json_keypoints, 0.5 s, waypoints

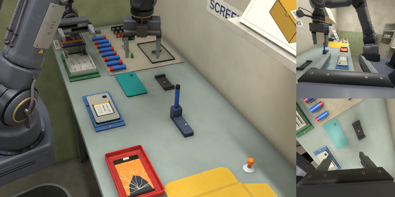R 495 -117 154, 0 -1 -100, 83 -56 0, 87. L 371 100 164, -20 -98 0, -98 20 0, 94. Base. Camera -14 -908 640, 46 68 -58, 83 -55 1
{"right": {"points": [494.9, -116.7, 273.8, 450.8, -87.2, 153.6, 539.2, -147.6, 154.0]}, "left": {"points": [395.6, 217.9, 163.5, 315.5, 112.0, 163.8, 426.7, 88.9, 163.7]}, "base": [0.0, 0.0, 0.000]}

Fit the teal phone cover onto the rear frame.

{"right": {"points": [490.8, -54.8, 177.0, 439.1, -41.9, 56.9, 542.9, -68.3, 57.1]}, "left": {"points": [395.8, 218.3, 163.4, 315.7, 112.4, 163.6, 427.0, 89.3, 163.4]}, "base": [-0.1, -0.1, 0.000]}
